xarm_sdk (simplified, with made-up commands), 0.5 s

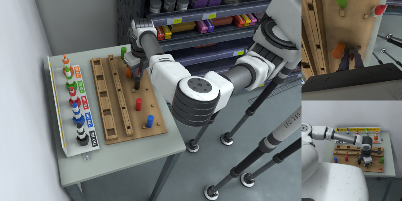R 578 -207 31, 0 1 -100, -95 -32 0, 16. Base. Camera 787 392 776, -25 -52 -82, -95 28 11
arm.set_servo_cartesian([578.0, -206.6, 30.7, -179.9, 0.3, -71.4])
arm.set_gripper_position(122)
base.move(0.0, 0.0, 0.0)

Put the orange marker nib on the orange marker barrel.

arm.set_servo_cartesian([580.3, -206.9, 65.7, -179.9, 0.3, -69.1])
arm.set_gripper_position(60)
